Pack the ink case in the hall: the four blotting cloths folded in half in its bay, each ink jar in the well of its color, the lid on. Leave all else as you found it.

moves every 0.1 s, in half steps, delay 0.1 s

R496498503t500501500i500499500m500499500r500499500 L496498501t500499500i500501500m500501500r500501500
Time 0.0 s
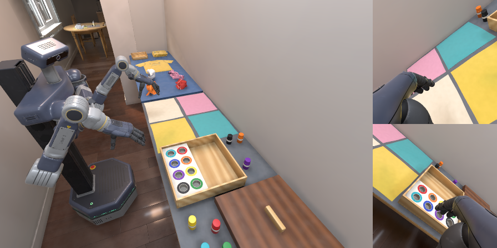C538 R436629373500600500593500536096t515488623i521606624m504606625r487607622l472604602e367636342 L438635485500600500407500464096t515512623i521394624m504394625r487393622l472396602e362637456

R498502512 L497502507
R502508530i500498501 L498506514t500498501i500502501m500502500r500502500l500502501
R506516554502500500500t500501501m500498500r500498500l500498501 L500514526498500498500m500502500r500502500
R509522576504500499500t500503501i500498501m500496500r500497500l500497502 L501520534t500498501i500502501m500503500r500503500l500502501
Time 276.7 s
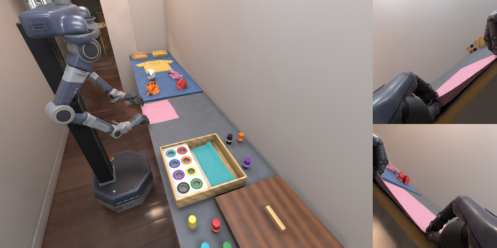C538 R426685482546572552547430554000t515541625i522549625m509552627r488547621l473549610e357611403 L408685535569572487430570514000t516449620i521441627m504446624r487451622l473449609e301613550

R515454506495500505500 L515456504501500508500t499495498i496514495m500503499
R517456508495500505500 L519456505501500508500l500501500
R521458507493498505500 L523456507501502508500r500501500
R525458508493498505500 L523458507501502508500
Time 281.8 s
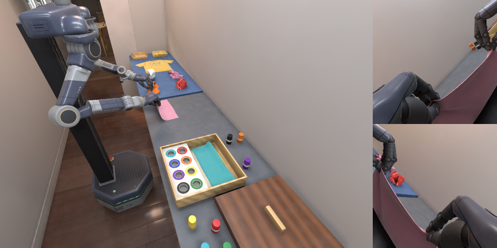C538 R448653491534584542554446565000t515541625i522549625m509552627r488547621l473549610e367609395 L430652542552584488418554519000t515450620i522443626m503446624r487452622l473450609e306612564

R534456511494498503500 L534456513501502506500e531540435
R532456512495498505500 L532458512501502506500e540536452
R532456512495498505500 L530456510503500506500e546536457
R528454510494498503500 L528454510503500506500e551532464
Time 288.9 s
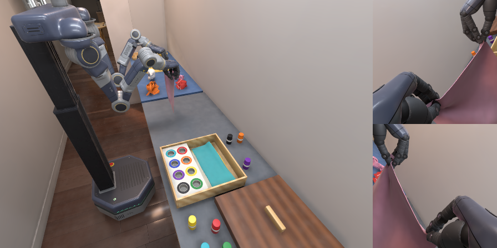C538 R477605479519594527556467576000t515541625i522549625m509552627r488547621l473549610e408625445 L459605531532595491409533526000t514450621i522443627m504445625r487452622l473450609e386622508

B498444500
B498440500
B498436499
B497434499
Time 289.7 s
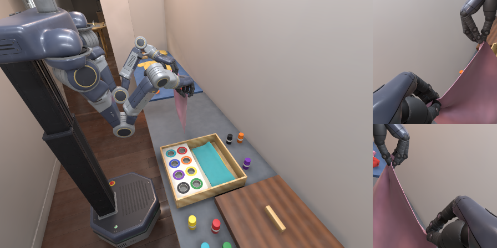C538 R496605428519594527556467576000t515541625i522549625m509552627r488547621l473549610e427625394 L478605479531595491409533526000t514450621i522443627m504445625r487452622l473450609e404622457

B497434500
B498435500
B498437500
B498441500
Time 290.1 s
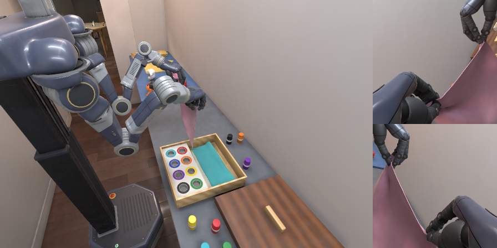C538 R506605401519594527556467576000t515541625i522549625m509552627r488547621l473549610e437625367 L488605452531595491409533526000t514450621i522443627m504445625r487452622l473450609e414622430

B498445500
B498449500
B498454500
B498459499
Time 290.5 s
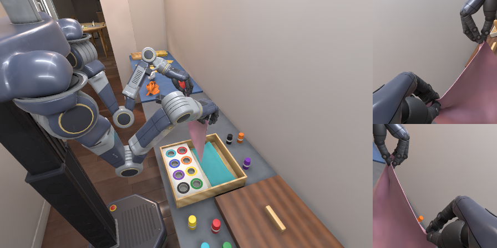C538 R515605375519594527556467576000t515541625i522549625m509552627r488547621l473549610e447625339 L498605426531595492409532526000t514450621i522443627m504445625r487452622l473450609e425622402

B499465499
B499471500
B499477500
B499483500
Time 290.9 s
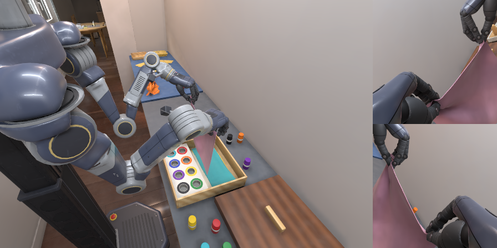C538 R520605361519594527556467576000t515541625i522549625m509552627r488547621l473549610e451625327 L503605412531595492409532526000t514450621i522443627m504445625r487452622l473450609e429622390

B500490500
hold
hold
hold
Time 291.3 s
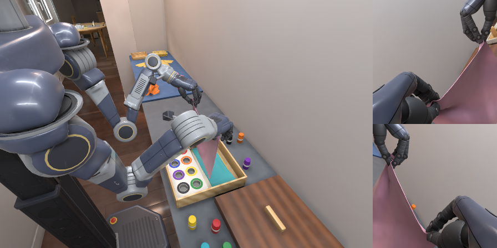C538 R522605357519594527556467576000t515541625i522549625m509552627r488547621l473549610e452625324 L504605409531595492409532526000t514450621i522443627m504445625r487452622l473450609e430622387

hold
hold
hold
hold
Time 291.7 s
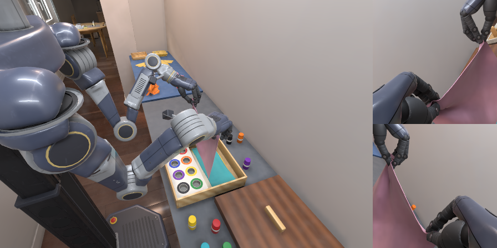C538 R521605358519594527556467576000t515541625i522549625m509552627r488547621l473549610e452625324 L504605409531595491409533526000t514450621i522443627m504445625r487452622l473450609e430622387

hold
hold
R501498506496500499500 L499502504498500500500
R506496511492498499500 L499508508496498503500
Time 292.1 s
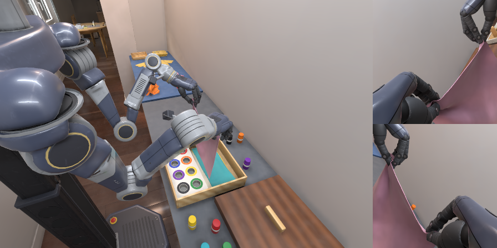C538 R522605358520594526556467576000t515541625i522549625m509552627r488547621l473549610e453625325 L504605409531595491409533526000t514450621i522443627m504445625r487452622l473450609e430622387

R510496517490496499500 L502514512495498505500
R513496520488496500500 L502520514493498507500
R508498515488496500500 L501524510493496507500
R503502508490498501500 L501528504497498507500
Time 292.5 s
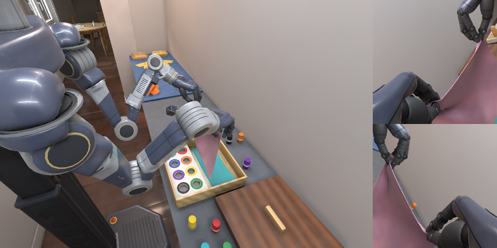C538 R524604362519596519554474580000t515541625i522549625m509552627r488547621l473549610e457622329 L505609412528595487407530523000t514450621i522443627m504445625r487452622l473450609e430622388

R500510502492500503500 L500528500499498506500
R500518500494498503500 L498528498499498506500
R498524498494498503500 L498528500499500506500
R498526498 L498526500501500506500
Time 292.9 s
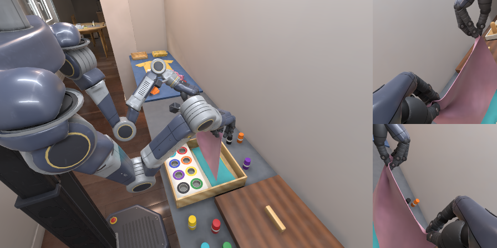C538 R525608362517598514553479582000t515541625i522549625m509552627r488547621l473549610e457622329 L505615412523596486406525521000t514450621i522442627m504445625r487452622l473450609e428623389

R500528500496500503500 L500524500503498506500
R500530500 L498524498
R498530500 L498520500505500503500
R498528498498500502500 L498518500
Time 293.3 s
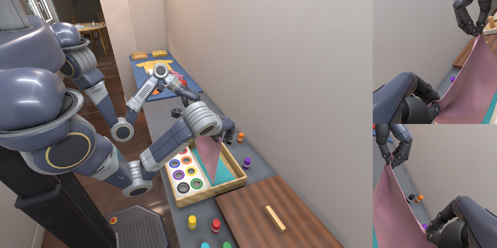C538 R525613362515598512554482582000t515541625i522549625m509552627r488547621l473549610e455624326 L505620412520597487405522521000t514450621i522442627m504445625r487452622l473450609e425624389

R498522498 L498514498504500501500
R498514498 L498510498
R498508498 L498504498502500502500
hold
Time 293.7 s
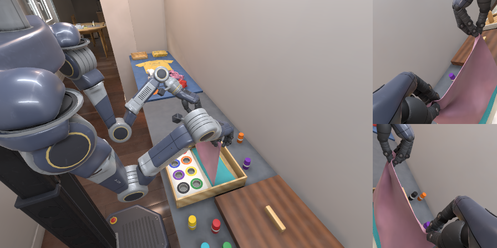C538 R525618362514598511554483582000t515541625i522549625m509552627r488547621l473549610e452625324 L505624412518598490405520522000t514450621i522442627m504445625r487452622l473450609e423625389

hold
hold
hold
hold
